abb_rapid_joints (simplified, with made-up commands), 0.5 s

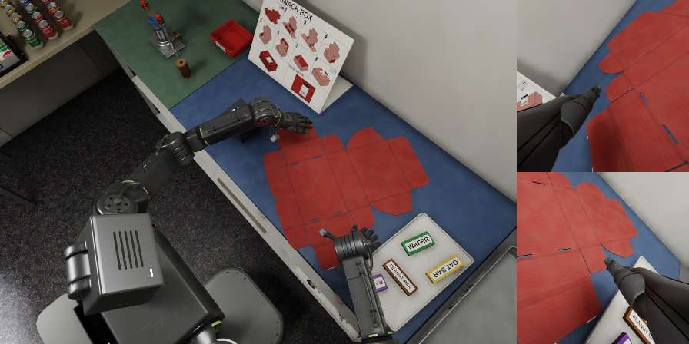R joints 71 53 -83 111 59 -75 59, 495 -196 944, -28 -1 -96, 96 3 -28, 24, tips 46 87 62, 22 119 84, 4 129 85, -15 122 82, -34 103 71. L joints 53 33 -45 77 48 -72 12, 638 214 937, -10 3 -99, -96 27 10, 24, tips 46 -87 62, 22 -119 84, 3 -129 86, -15 -122 82, -34 -103 71. Torso joints 766. Base. Camera 234 -277 1979, 20 40 -90, 75 -65 -12
T_ROB_R: MoveAbsJ [71.4,53.5,-82.5,111.3,59.1,-75.2,58.5], v10, fine, tool0;
T_ROB_R: g_MoveTo 24.0;
T_ROB_R: Set_thumb [46.5,87.4,62.5];
T_ROB_R: Set_index [22.2,118.8,83.7];
T_ROB_R: Set_middle [4.1,129.2,85.3];
T_ROB_R: Set_ring [-14.6,121.8,81.9];
T_ROB_R: Set_little [-34.0,103.4,71.3];
T_ROB_L: MoveAbsJ [52.6,33.0,-44.6,77.0,47.9,-71.6,11.8], v10, fine, tool0;
T_ROB_L: g_MoveTo 23.7;
T_ROB_L: Set_thumb [46.4,-87.4,62.2];
T_ROB_L: Set_index [22.1,-118.8,83.7];
T_ROB_L: Set_middle [3.2,-128.6,85.8];
T_ROB_L: Set_ring [-14.8,-121.7,82.0];
T_ROB_L: Set_little [-34.0,-103.5,71.2];
Set_torso [766.2];
Set_base [0.0,0.0,0.0];

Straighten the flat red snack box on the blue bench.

T_ROB_R: MoveAbsJ [71.0,52.9,-87.1,109.3,56.8,-70.7,59.8], v50, fine, tool0;
T_ROB_R: g_MoveTo 24.4;
T_ROB_R: Set_thumb [47.2,87.0,62.6];
T_ROB_R: Set_index [22.3,120.7,81.0];
T_ROB_R: Set_middle [4.1,129.2,85.2];
T_ROB_R: Set_ring [-14.6,121.6,82.0];
T_ROB_R: Set_little [-34.0,103.4,71.2];
T_ROB_L: MoveAbsJ [56.5,25.1,-45.8,58.5,47.5,-64.3,4.5], v150, fine, tool0;
T_ROB_L: g_MoveTo 24.3;
T_ROB_L: Set_thumb [46.4,-87.4,62.1];
T_ROB_L: Set_index [22.2,-120.7,80.9];
T_ROB_L: Set_middle [3.2,-128.1,86.5];
T_ROB_L: Set_ring [-14.7,-121.2,82.7];
Set_torso [764.2];
